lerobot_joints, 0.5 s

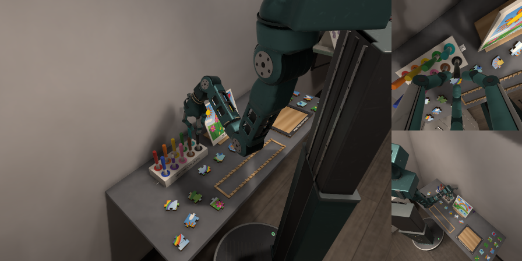R joints 56 10 112 28 -92 142, 338 -284 168, 0 0 -100, -99 15 0, 25, tips 0 -21 152, 18 10 153, -18 11 152. Torso joints 786. Base. Camera 204 564 873, 12 -76 -64, -99 -11 -7
{"j1.pos": 55.6, "j2.pos": 9.8, "j3.pos": 112.2, "j4.pos": 28.3, "j5.pos": -92.1, "j6.pos": 141.6, "grip.pos": 17, "thumb_x.pos": 0.0, "thumb_y.pos": -20.8, "thumb_z.pos": 152.3, "index_x.pos": 17.6, "index_y.pos": 10.2, "index_z.pos": 152.7, "middle_x.pos": -18.2, "middle_y.pos": 10.5, "middle_z.pos": 152.5, "t1.pos": 786.2, "forward.pos": 0.0, "left.pos": 0.0, "turn_left.pos": 0.0}

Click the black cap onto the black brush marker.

{"j1.pos": 55.6, "j2.pos": 7.7, "j3.pos": 108.4, "j4.pos": 28.3, "j5.pos": -86.3, "j6.pos": 138.5, "grip.pos": 17, "thumb_x.pos": 0.0, "thumb_y.pos": -21.2, "thumb_z.pos": 152.7, "index_x.pos": 17.9, "index_y.pos": 10.6, "index_z.pos": 152.8, "middle_x.pos": -18.4, "middle_y.pos": 10.9, "middle_z.pos": 152.6, "t1.pos": 786.2, "forward.pos": 0.3, "left.pos": 0.0, "turn_left.pos": 0.0}
